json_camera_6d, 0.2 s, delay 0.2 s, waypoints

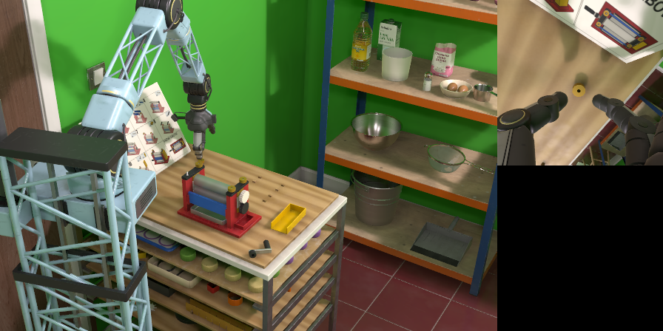R -183 -61 2605, 1 84 54, 10 -54 84, 37, tips 0 -31 176, 30 125 157, 0 29 178, -30 124 157. Base. Camera 1347, 0 -86 -51
{"arm": {"position": [-0.183, -0.061, 2.605], "rotation": [-0.995, -0.045, 0.087, 0.097, -0.535, 0.839], "gripper": 0.037, "thumb": [0.000, -0.031, 0.176], "index": [0.030, 0.125, 0.157], "middle": [0.000, 0.029, 0.178], "ring": [-0.030, 0.124, 0.157]}, "base": [0.000, 0.000, 0.000]}

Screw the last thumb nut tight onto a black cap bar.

{"arm": {"position": [-0.183, -0.044, 2.615], "rotation": [-0.995, -0.047, 0.089, 0.101, -0.535, 0.839], "gripper": 0.037, "thumb": [0.000, -0.031, 0.176], "index": [0.030, 0.125, 0.157], "middle": [0.000, 0.029, 0.178], "ring": [-0.030, 0.125, 0.157]}, "base": [0.000, 0.000, -0.001]}
